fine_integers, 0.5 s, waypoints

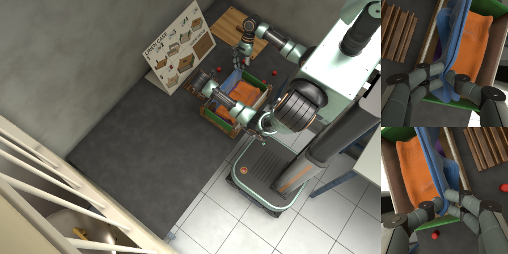R 436 -89 977, -12 43 -89, 93 -27 -26, 2, tips 0 -10 144, 12 8 145, -12 10 144. L 435 94 977, -14 -41 -90, -93 -25 26, 1, tips 0 9 143, 12 -8 145, -12 -9 144. Base. Camera 49 734 2368, 25 -28 -93, -78 -62 -2
43572,-8861,97667,-21916,-15660,-2149,170,0,-993,14367,1151,814,14497,-1151,960,14435,43505,9386,97668,21871,-15985,1854,62,0,916,14285,1151,-842,14496,-1152,-869,14440,0,0,0

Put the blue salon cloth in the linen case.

44192,-9007,96478,-22019,-15729,-2091,0,0,1090,13242,1151,-861,13676,-1152,-475,13788,44206,9473,96503,21998,-16018,1901,0,0,-1044,13187,1152,654,13693,-1151,661,13739,6,9,-4
